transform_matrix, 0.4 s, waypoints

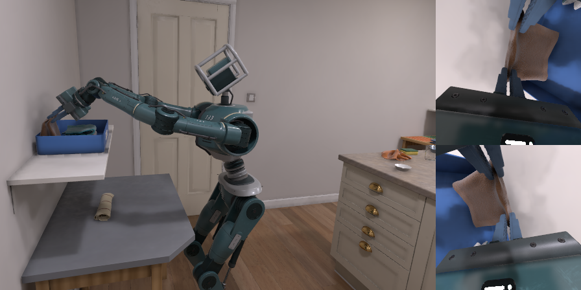R 746 -55 1230, 82 19 -54, 56 -2 83, 8. L 749 36 1226, 80 -22 -56, -57 2 -82, 8. Base. Camera 532 1320 1426, -33 -91 -24, -94 33 4
right matrix: -0.143 0.558 0.817 0.746 0.982 -0.025 0.189 -0.055 0.126 0.829 -0.545 1.230; gripper: 0.008
left matrix: -0.186 -0.572 0.799 0.749 -0.976 0.015 -0.217 0.036 0.112 -0.820 -0.561 1.226; gripper: 0.008
base: 0.000 0.000 0.000

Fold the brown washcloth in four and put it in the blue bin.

right matrix: -0.145 0.547 0.824 0.745 0.982 -0.023 0.188 -0.057 0.122 0.837 -0.534 1.215; gripper: 0.005
left matrix: -0.184 -0.562 0.806 0.749 -0.977 0.014 -0.213 0.034 0.108 -0.827 -0.552 1.211; gripper: 0.005
